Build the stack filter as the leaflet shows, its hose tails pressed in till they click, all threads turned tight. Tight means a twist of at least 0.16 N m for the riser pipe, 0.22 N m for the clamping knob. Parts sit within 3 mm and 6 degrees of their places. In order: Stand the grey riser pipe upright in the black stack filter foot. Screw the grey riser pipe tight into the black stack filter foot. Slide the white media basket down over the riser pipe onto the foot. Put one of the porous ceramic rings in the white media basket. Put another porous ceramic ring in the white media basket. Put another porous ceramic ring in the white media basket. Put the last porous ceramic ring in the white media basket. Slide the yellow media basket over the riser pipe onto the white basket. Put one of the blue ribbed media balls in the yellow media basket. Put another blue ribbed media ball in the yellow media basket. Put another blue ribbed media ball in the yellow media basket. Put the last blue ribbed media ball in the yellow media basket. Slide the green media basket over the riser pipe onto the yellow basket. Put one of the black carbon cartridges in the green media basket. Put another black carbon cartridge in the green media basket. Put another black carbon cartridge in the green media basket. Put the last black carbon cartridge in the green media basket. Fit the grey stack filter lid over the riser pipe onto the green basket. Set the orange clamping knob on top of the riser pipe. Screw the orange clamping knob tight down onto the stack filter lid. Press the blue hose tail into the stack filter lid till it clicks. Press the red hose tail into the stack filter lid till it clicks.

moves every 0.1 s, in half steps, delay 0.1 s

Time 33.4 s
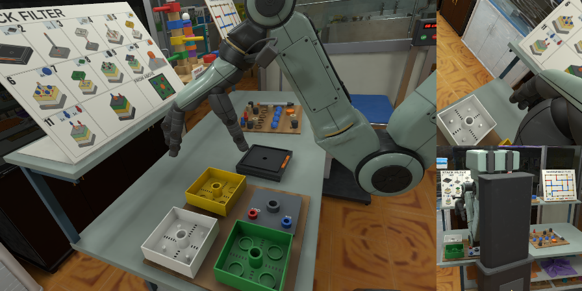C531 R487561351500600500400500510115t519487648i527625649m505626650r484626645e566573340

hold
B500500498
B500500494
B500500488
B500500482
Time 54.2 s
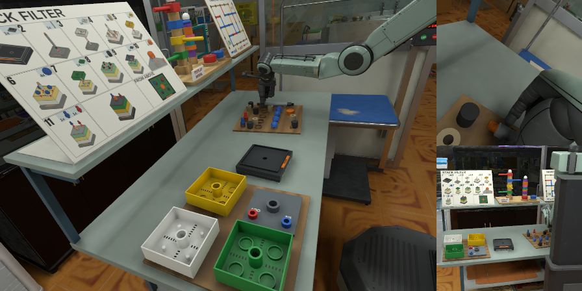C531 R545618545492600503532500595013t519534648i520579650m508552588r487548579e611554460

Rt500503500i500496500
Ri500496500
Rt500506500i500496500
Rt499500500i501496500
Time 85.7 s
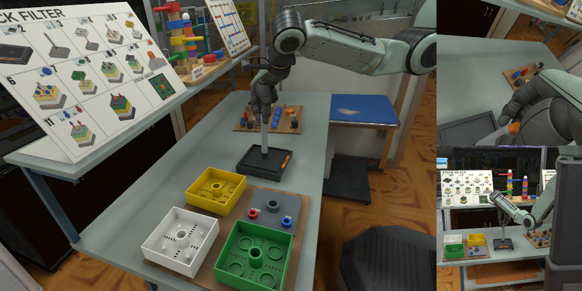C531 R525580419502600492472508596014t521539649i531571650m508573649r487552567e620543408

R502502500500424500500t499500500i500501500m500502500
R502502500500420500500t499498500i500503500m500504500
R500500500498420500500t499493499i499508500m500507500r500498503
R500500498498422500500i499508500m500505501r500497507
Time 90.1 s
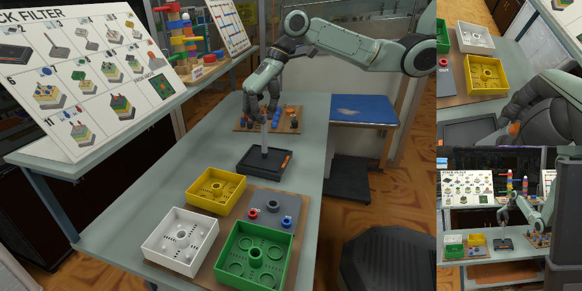C531 R525580419508600502402508482010t520540648i531568650m508572650r487551568e631548418

R503500504500570500500
R503500504502570498500
R503500504502570498500
R503500504502572500500
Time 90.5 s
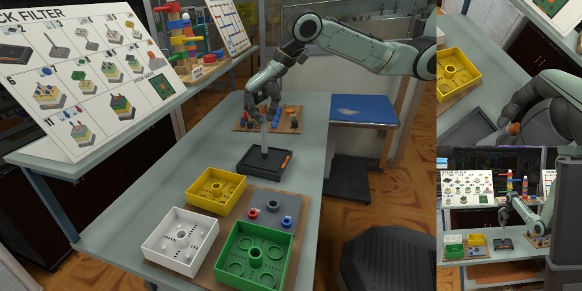C531 R525580419508600497405508529010t520540648i531568650m508572650r487551568e633549415

R505500503502574498500
R505502503502576498500
R505502503500576498500
R507500503500576498500
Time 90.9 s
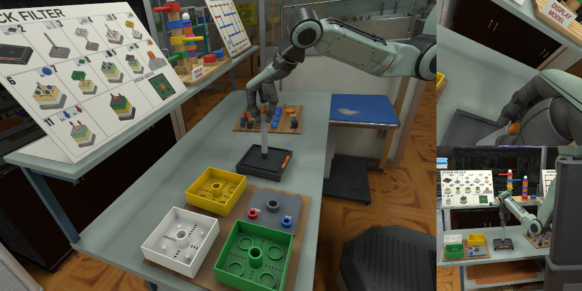C531 R525580419505600493434508575010t521540648i531568650m508571650r487551568e628547411

R505502503502570498500
R504502501501558496500t499508498i499495498m499495498r500501500
R506500501499534496500t500503500i500499500m500499500r500501500
R506500501500506498500t500500499i500501500m500501500r500499500
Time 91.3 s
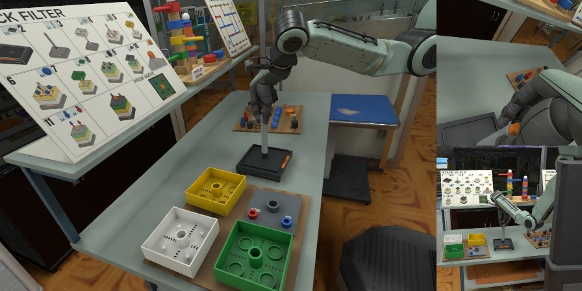C531 R525580419500600492480508598010t521540648i531567650m508571649r487551568e618542407

R504500501500476498500t500500499i500501500r500499500
R504502499500450498500t500500499i500501500m500501500
R504500499502434498500t499499500i500501500m500502500
R502500500502424500500t499497500i499503500m500504500
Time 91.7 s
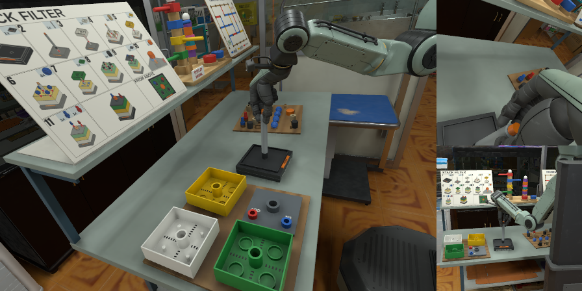C531 R525580419502600492467508594014t521538648i532569650m508572650r487551568e621543408

R502502500500420500500t499493500i500508499m500506500r500499503
R502502498500422500500t499494501i499510499m500505500r500499506
R500500498500424500500t499497501i499510499r500499506
R500500498500426500500i499503500r500499507
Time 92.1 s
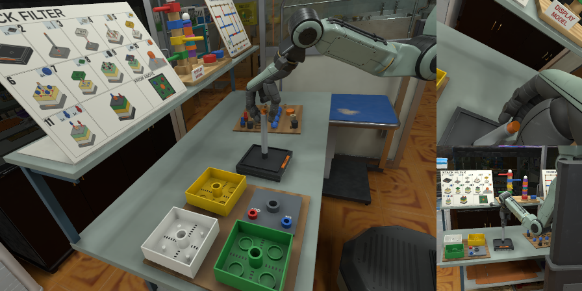C531 R526580419507600495422508562026t520533648i531577650m508578650r487550571e630548412

R500500498498428500500t500502500i500499500r500499506
R500500500498428500500
R500498500500428500500r500500503
R500498500500428500500
